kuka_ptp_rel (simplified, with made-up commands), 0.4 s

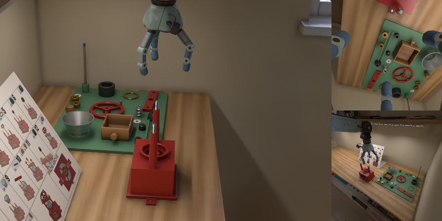R joints -2 22 72 0 79 3, 538 16 272, -1 0 -100, 100 -1 -1, 104, tips 0 -61 146, 52 30 146, -52 30 146. Torso joints 269. Base. Camera 318 1121 692, 16 -88 -44, -98 -20 4

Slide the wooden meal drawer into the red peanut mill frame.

PTP_REL {A1 2.06, A2 13.51, A3 -13.70, A4 -0.04, A5 0.51, A6 29.72}
GRIP(107.6)
